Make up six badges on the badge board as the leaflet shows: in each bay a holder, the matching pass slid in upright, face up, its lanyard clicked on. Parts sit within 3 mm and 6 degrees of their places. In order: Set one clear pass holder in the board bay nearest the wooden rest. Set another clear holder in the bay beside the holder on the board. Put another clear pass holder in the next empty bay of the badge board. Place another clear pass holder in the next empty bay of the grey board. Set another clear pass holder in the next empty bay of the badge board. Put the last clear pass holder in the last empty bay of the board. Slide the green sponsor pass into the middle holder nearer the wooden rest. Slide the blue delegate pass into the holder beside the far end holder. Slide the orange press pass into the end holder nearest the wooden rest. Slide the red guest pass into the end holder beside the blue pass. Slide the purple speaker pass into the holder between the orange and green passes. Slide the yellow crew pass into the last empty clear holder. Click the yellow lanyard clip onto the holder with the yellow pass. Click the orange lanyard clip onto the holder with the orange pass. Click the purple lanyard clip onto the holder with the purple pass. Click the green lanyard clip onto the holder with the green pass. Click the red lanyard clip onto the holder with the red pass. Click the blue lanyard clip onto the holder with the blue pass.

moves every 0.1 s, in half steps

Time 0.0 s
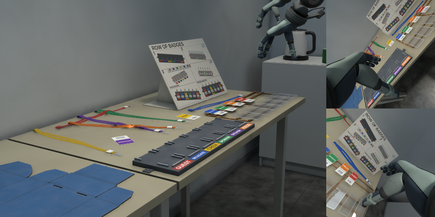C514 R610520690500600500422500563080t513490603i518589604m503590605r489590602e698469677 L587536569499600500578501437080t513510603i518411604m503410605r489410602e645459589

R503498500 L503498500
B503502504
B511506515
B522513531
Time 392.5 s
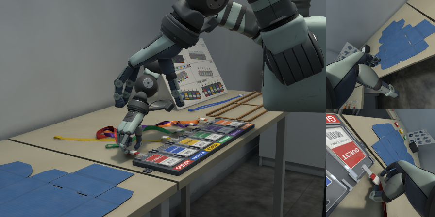C514 R475599534499600500445500416016t514519590i514559592m505536561r492533555e524495573 L494536424500600500598500479080t513510603i518411604m503410605r489410602e536459467

R502484503
R501492502
hold
hold
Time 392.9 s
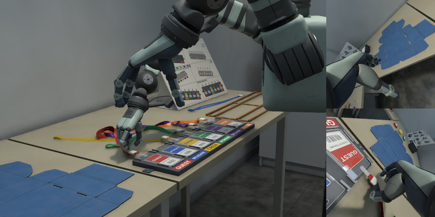C514 R475597534499600500445500416016t514519590i514559592m505537562r492534556e525493573 L494536424500600500598500479080t513510603i518411604m503410605r489410602e536459467

R509500496t501502500i500498500
R516500491t501505500i500495500
R517500490
R518500491i500495500e501498504
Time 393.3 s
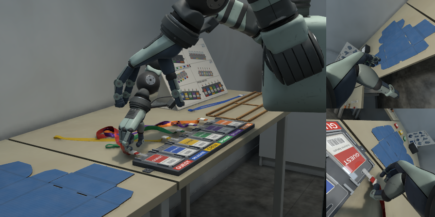C514 R477597533499600500445500416011t514523590i514556592m505537562r492534556e525492571 L494536424500600500598500479080t513510603i518411604m503410605r489410602e536459467

R518500491t500502500i501495500e500500510
R518498491i501495500e500500510
R517498490t500502500i501495500
R517498490499500498500t500503500i500495500
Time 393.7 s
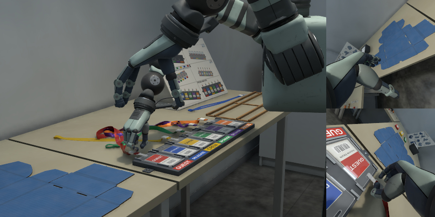C514 R481597530499600500445500416006t515525591i515551592m505537562r492534556e526492573 L494536424500600500598500479080t513510603i518411604m503410605r489410602e536459467

R517500490t500503500i500495500
R516500491t500503500i500495500
R516504491t500503500i501495499
R512506493t500504500i501496499
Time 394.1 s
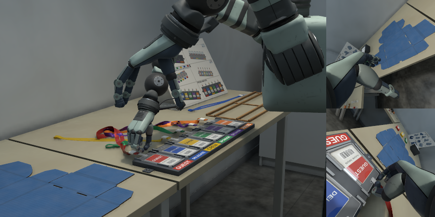C514 R484598528500600500445500416000t515528591i516545592m505537562r492534556e526491572 L494536423500600500598500479080t513510603i518411604m503410605r489410602e536459467

R508510497t500504500
R504512499t500504500
R504518502t500504500
R502522503t500505500
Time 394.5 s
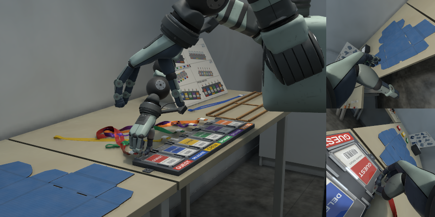C514 R485600527500600499445500416000t515533590i516543591m505537562r492534556e525493571 L494536424500600500598500479080t513510603i518411604m503410605r489410602e536459467

R502524503
R502530503
R502532503
R497502500500500500500t500502501
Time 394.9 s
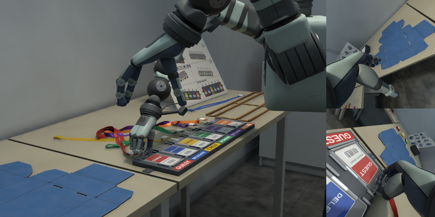C514 R485601527499600499445498417000t515533589i517543590m505537562r492534556e524494571 L494536424499600500598501479080t513510603i518411604m503410605r489410602e536459467

hold
Rt500503501
Rt500501499i500499500r500500499
Rt500502499m500500498r500500498
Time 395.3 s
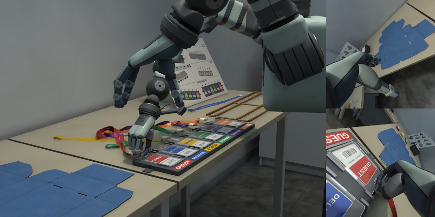C514 R484601527499600499445498417000t515534590i516543591m505537562r492534555e525494571 L494536424500600500598500479080t513510603i518411604m503410605r489410602e536459467

hold
R504502502502500499500t500499500i499501500
R507498502503500498500t500494501i499508501m500499500r500500501e499498506
R504490502t500488501i498515501m500500502e500496517
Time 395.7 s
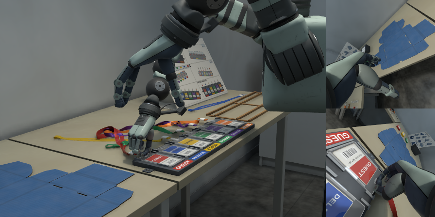C514 R484601527500600500445500417000t514532590i516544591m505537560r492534554e525493572 L494536423500600500598500479080t513510603i518411604m503410605r489410602e536459467

R500478503t500487502i498515501r500500502e504490519
R485474514
R468476524t499496500
R458486531t500499499
